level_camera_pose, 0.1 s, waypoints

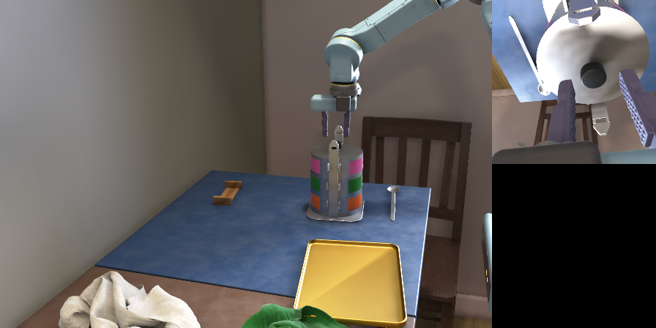R 222 352 1272, 0 100 0, -97 0 24, 39. Camera 566, -1 32 95, 100 4 0
R556588568500600500403500524039

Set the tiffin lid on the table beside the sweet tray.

R557590571500600499403500525039
